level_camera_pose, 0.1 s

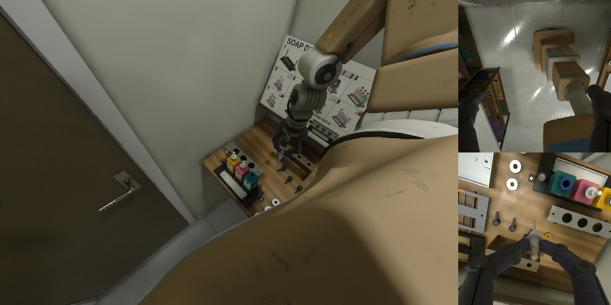R 199 499 355, 0 100 0, -82 0 58, 8, tips 0 -13 146, 0 12 147. L -382 219 23, 11 98 -14, 77 0 64, 126, tips 0 75 146, 0 -74 147. Base. Head -40 55. Camera 1617, 0 82 57, 100 0 0
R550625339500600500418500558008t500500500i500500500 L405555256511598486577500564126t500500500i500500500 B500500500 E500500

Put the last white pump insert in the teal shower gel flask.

R537623338499600500412500548000t500508497i500490496 L404555256512598486577500564126
